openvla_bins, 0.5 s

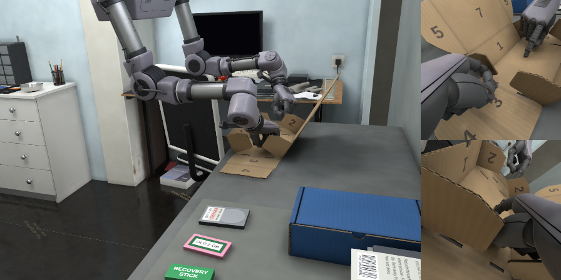R 176 42 1180, 27 88 38, 46 -47 76, 0, tips 33 78 95, 26 110 121, 5 40 64, -11 38 59, -27 36 54. L 247 -75 1389, -30 95 7, -51 -23 83, 0, tips 33 -78 95, 26 -109 122, 5 -40 64, -11 -38 59, -27 -36 54. Base. Camera 1297, -5 -94 -34

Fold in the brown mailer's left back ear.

128 128 128 128 128 128 0 128 128 128 128 129 129 128 128 128 128 128 128 128 128 128 136 154 96 122 141 108 0 128 128 128 128 127 128 128 128 128 128 128 128 128 128 128 128 128 128
